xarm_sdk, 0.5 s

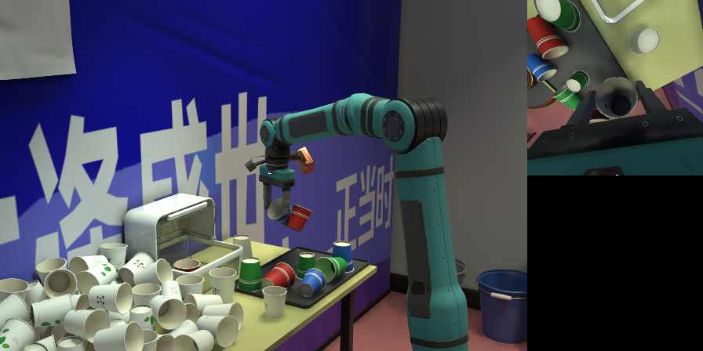R 621 -360 901, 1 2 -100, 89 -46 0, 71. Camera -174 1451 1462, 41 -88 -23, -91 -42 0
arm.set_servo_cartesian([621.0, -359.9, 900.7, 179.9, -1.1, 62.4])
arm.set_gripper_position(550)

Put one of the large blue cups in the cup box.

arm.set_servo_cartesian([654.3, -292.5, 912.9, 179.7, -42.3, 48.0])
arm.set_gripper_position(474)
